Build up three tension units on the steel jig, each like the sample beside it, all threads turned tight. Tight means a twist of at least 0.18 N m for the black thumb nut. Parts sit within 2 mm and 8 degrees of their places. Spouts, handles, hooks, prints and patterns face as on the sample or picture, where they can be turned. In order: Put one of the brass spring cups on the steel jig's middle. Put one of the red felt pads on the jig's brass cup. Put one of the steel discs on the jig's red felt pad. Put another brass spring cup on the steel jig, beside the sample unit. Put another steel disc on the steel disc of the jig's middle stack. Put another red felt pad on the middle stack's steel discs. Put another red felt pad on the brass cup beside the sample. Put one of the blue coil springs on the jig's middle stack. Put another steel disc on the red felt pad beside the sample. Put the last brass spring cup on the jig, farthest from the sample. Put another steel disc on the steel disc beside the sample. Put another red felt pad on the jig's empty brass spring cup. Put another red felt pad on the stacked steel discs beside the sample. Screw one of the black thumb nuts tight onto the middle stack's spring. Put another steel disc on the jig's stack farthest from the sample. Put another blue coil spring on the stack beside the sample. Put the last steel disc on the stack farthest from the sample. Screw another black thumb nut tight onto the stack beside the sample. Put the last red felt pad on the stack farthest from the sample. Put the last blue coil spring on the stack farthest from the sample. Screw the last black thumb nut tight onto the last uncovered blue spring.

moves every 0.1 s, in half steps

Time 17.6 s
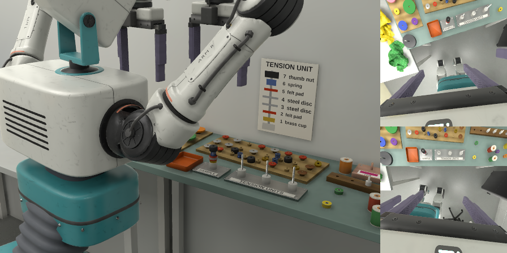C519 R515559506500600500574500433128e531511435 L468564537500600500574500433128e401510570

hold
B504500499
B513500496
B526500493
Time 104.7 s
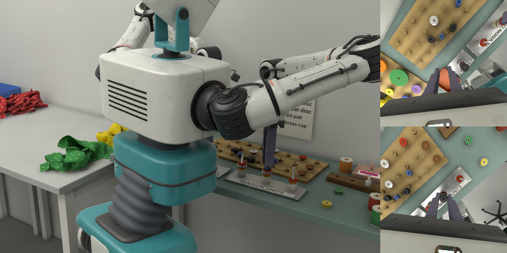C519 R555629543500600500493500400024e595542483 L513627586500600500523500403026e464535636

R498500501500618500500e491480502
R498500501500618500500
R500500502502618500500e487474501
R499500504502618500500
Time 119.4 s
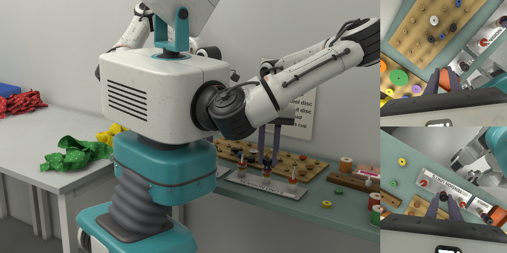C519 R555629544499600500404499529025e591533484 L513627586500600500523500403026e463535636

R500500498500546500500
R499500496500530500500
hold
hold
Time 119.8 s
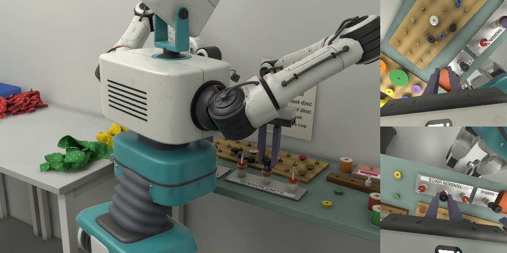C519 R555629544500600501413500549025e590532484 L513627586500600500523500403026e464535636

hold
hold
R500500500498520500500
R500500500498536500500
R500500500500528500500
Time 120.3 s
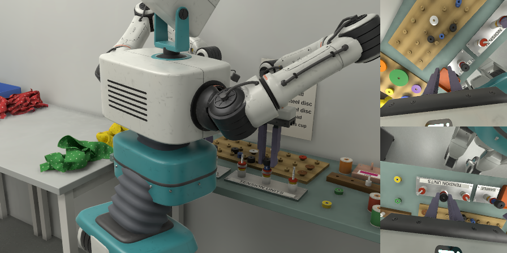C519 R555629544500600500420500560025e589531485 L513627586500600500523500403026e464535636

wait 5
R498500500
hold
hold
R498498500500500500512
hold
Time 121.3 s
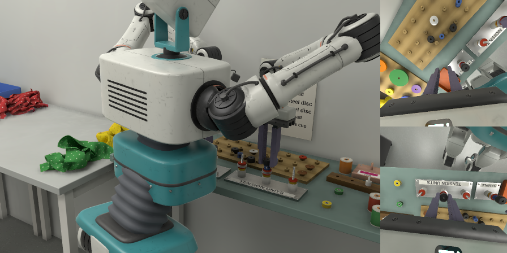C519 R555629544500600500423500564025e589531484 L513627586500600500523500403026e464535636

hold
hold
hold
hold
R500492500e495492497
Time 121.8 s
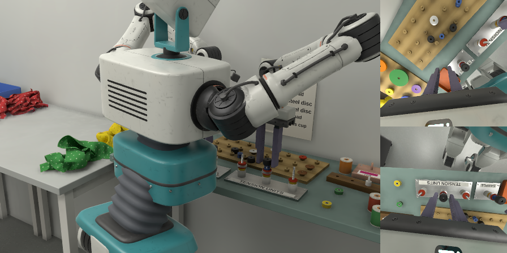C519 R555629544500600500423500564037e589531484 L513627586500600500523500403026e464535636

R500478500e492486490
R501470506500496500500
R500470518500488500500
R499478531500470500500
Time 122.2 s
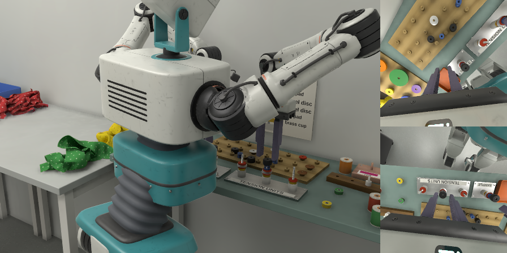C519 R555623545500600500420500561037e588529484 L513627586500600500523500403026e463535636

R499492537500444500500
R498502541500426500500
R499506545500418500500e506520543
R499508547500414500500e504520544
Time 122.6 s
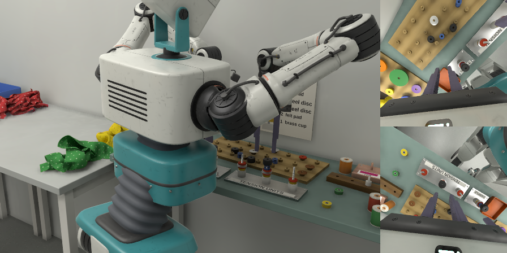C519 R554623554500600500401500514037e589532492 L513627586500600500523500403026e464535636

R497508547500414500500
R498510545502414500500
R499510545502414500500
R499512545500414500500
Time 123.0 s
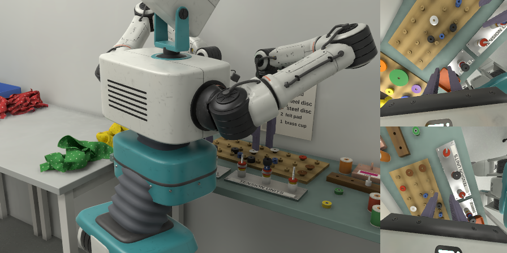C519 R554625564500600500413500451037e590539501 L513627586500600500523500403026e464535636

R499512545500414500500e495522540
R499512545502414500500
R499512545502412499500
R498514545502412499500
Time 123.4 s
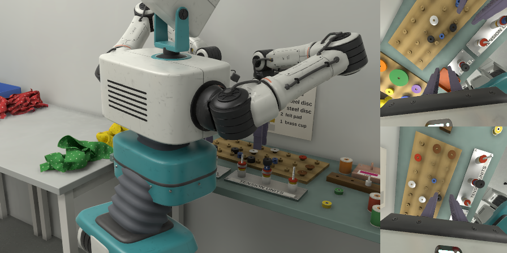C519 R554628574500600500462500408037e589545510 L513627586500600500523500403026e464535636

R498514545500414500500
R500514543500414500500
R500514543502414500500e488522534
R500516543502414499500
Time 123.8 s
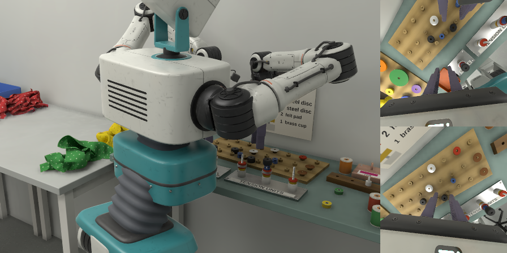C519 R553631584499600500526500403037e587551518 L513627586500600500523500403026e464535636

R498516545500412498500
R498516543500416500500
R499514539502424500500
R501514531502436500500
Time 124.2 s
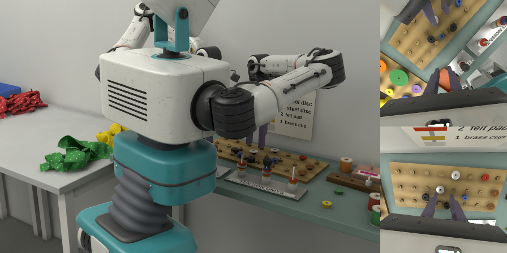C519 R553634593499600500578500437037e583557525 L513627586500600500523500403026e464535636

R501510523500452498500
R498506516500468498500
R500504510502480500500
R501502504502490500500
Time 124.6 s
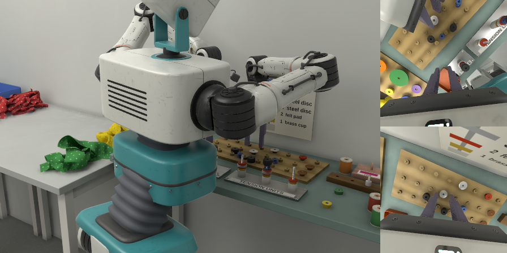C519 R553636597500600500592500461037e581559528 L513627586500600500523500403026e464535636

hold
hold
R498508500
R498518501
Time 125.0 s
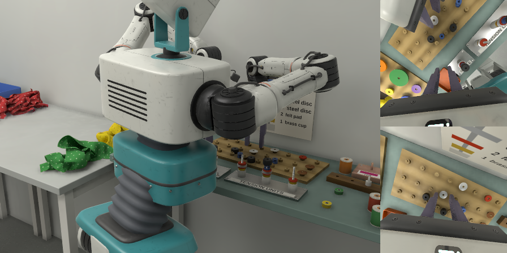C519 R553637597500600501592500462037e581559528 L513627586500600500523500403026e464535636

R498524501
R500522500
R500516498
R500510498
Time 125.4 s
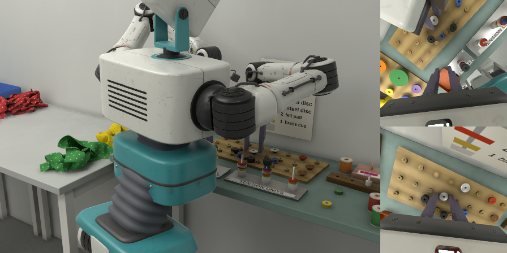C519 R553641597500600501592500462037e581562528 L513627586500600500523500403026e464535636

hold
hold
R500500502498500500485
hold
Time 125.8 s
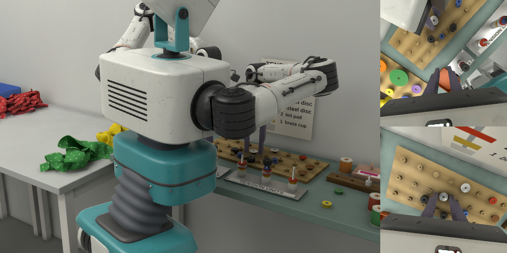C519 R553642597500600500592500461037e581562529 L513627586500600500523500403026e464535636

R500500500500500500500
hold
hold
hold
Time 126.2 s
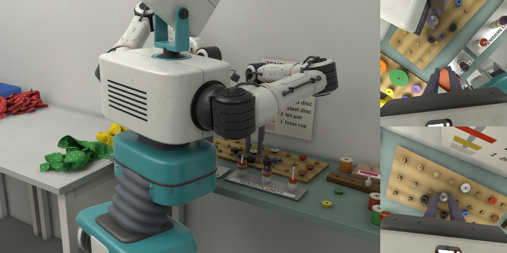C519 R553642597500600500592500461028e581562529 L513627586500600500523500403026e464535636

hold
hold
R500500500500500500492
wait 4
R500498500
R500496500
R500486500 L506502501500504500500
R503472495 L514504501500508500500
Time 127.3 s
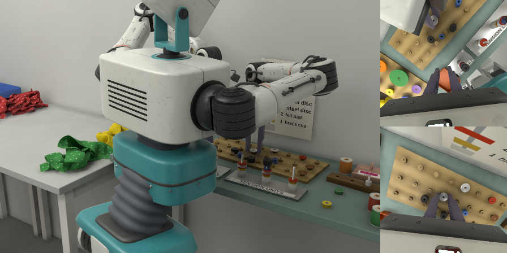C519 R553640597500600500592500461028e581561529 L514627586500600500522500402026e464535636

R516458475 L524506504500514500500
R528450453e531464450 L534508504500520500500
R536452435e539466433 L542510506500526500500
R538462421e539470425 L546512507500528500500
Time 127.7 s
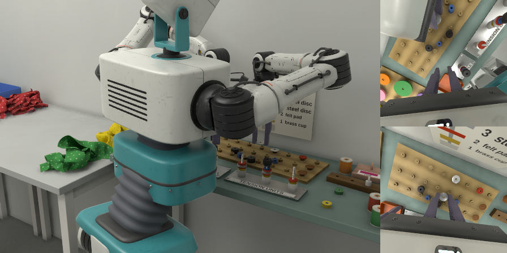C519 R558630588500600501592500462028e587555519 L521629587500600500508500400026e469537636

R537470412e539480417 L548514507500528500500
R535474408e536488410 L548514507500528500500
R531478407e530492409 L548512507500530498500
R529482406e522490409 L546514507500528498500
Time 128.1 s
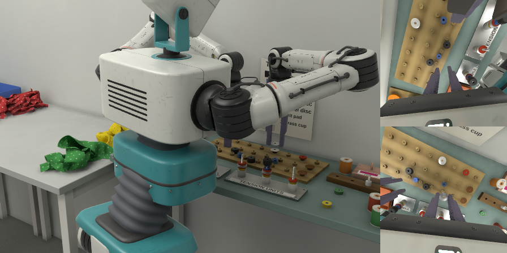C519 R566624568500600501592500461028e595551499 L531632588499600500485500401026e477541634

R527486404 L542514506500526498500
R525490403 L538514505500522500500
R520492408 L528512505500516500500
R514494417 L518510504500512498500
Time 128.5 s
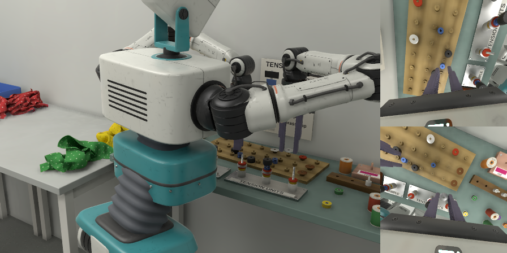C519 R571622548500600501592500461028e598552477 L539635590499600500469500405026e482545633

R508498434 L510506502500508498500
R503502451 L506504501500504500500
R503502470 L504502501500502500500
R502502484
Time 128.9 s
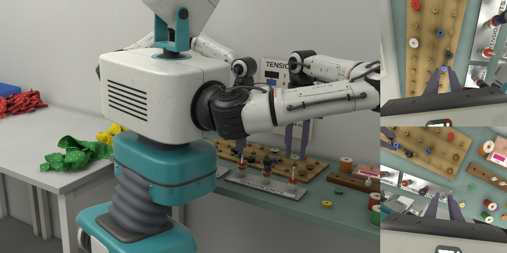C519 R573622536500600500592500461028e597554465 L541636590500600500465500406026e483546633

R499500494
hold
hold
R496508491 L500506500
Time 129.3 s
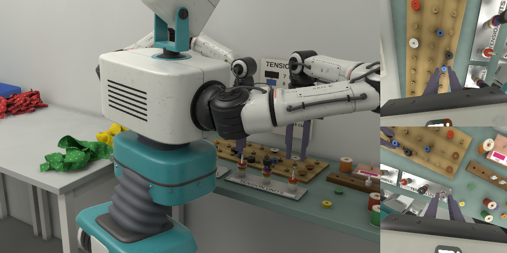C519 R572622535500600500592500462028e597554465 L541636590500600500465500406026e483546633

R492516482 L499514498
R494518484 L499520498
R496516491e498498491 L500520498
R499514498e499496496 L500516500
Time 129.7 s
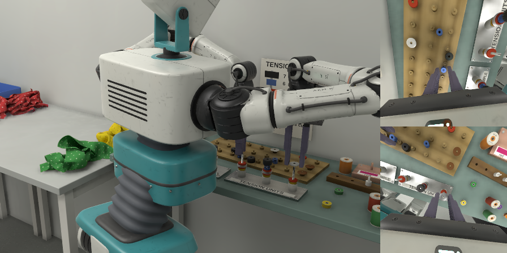C519 R571625532500600500592500461028e597555462 L541640589500600500465500406026e484548633

R500514500e501506502 L500508500500500500485
R500518500e504512501
R500524500e502508499
R500530500
